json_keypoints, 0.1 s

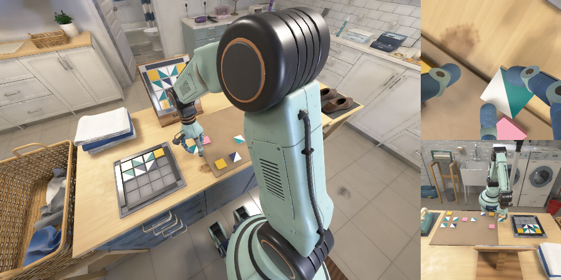R 383 61 71, -26 -2 -96, 96 3 -26, 48, tips 0 -41 147, 25 11 149, -24 11 149. Base. Camera 41 175 601, 53 -29 -79, -48 -88 0
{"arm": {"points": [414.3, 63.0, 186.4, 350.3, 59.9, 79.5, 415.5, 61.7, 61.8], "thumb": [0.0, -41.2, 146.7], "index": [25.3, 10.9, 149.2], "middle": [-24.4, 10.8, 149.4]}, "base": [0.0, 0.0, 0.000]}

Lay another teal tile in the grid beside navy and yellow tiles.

{"arm": {"points": [427.7, 123.3, 185.5, 371.2, 122.2, 76.4, 422.3, 122.8, 62.8], "thumb": [0.0, -40.5, 146.6], "index": [11.1, 8.8, 145.1], "middle": [-10.1, 8.5, 145.0]}}
